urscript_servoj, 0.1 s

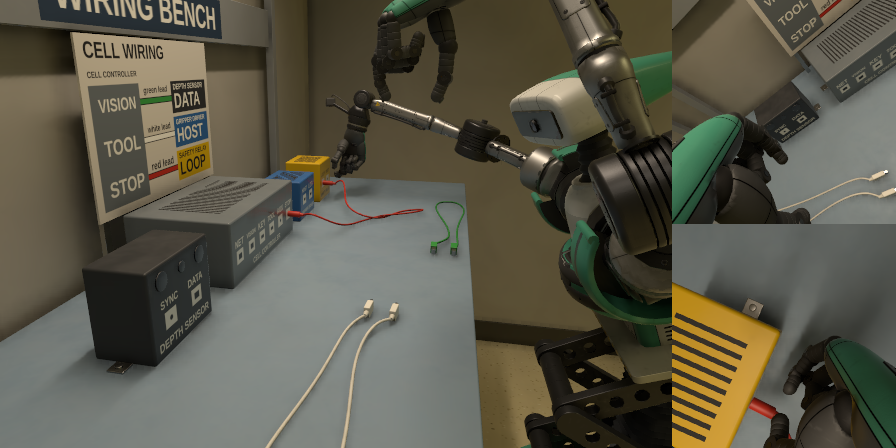R joints 130 47 -92 39 -83 93 -84, 710 -433 74, 32 67 -67, -1 -71 -71, 11, tips 17 28 107, 18 64 108, 7 45 65, -10 42 57, -22 40 51. L joints 166 58 -80 87 98 -114 32, 453 308 340, 0 0 -100, -100 0 0, 30, tips 15 -15 124, 16 -78 125, 6 -43 75, -10 -40 66, -21 -39 60. Torso joints 76. Base. Camera 408 945 370, 20 -93 -30, -98 -21 0
servoj([2.2722, 0.8187, -1.6045, 0.6892, -1.4461, 1.6255, -1.4578]) # right
rq_move(226) # right
set_thumb([0.017, 0.028, 0.107]) # right
set_index([0.018, 0.064, 0.108]) # right
set_middle([0.007, 0.045, 0.065]) # right
set_ring([-0.010, 0.042, 0.057]) # right
set_little([-0.022, 0.040, 0.051]) # right
servoj([2.8963, 1.0148, -1.3989, 1.5204, 1.7174, -1.9980, 0.5514]) # left
rq_move(174) # left
set_thumb([0.015, -0.015, 0.124]) # left
set_index([0.016, -0.078, 0.125]) # left
set_middle([0.006, -0.043, 0.075]) # left
set_ring([-0.010, -0.040, 0.066]) # left
set_little([-0.021, -0.039, 0.060]) # left
set_torso([0.076])
set_base([0.000, 0.000, 0.0000])

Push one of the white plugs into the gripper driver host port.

servoj([2.3767, 0.8720, -1.5944, 0.7333, -1.4685, 1.7363, -1.4573]) # right
rq_move(210) # right
set_thumb([0.017, 0.025, 0.106]) # right
set_index([0.017, 0.068, 0.108]) # right
set_middle([0.007, 0.045, 0.071]) # right
set_ring([-0.010, 0.041, 0.061]) # right
set_little([-0.022, 0.040, 0.057]) # right
servoj([2.8955, 1.0160, -1.3989, 1.5204, 1.7168, -1.9976, 0.5505]) # left
rq_move(207) # left
set_thumb([0.015, -0.024, 0.124]) # left
set_index([0.016, -0.069, 0.125]) # left
set_little([-0.021, -0.039, 0.059]) # left
set_base([0.000, 0.000, -0.0002])
